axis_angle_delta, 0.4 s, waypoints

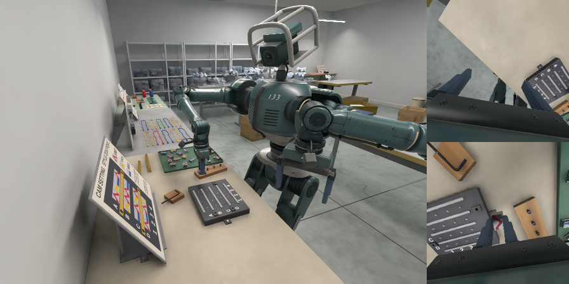R 349 -125 81, 0 0 -100, -26 -97 0, 21. L 297 349 232, 0 0 -100, 39 -92 0, 110. Base. Camera 752 634 574, -49 -79 -38, -85 53 0

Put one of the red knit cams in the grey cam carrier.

right position: 3.8 8.5 0.0; rotation: 0.01 -0.01 1.00 43.3; gripper: 1.3
base: 0.0 0.0 0.0
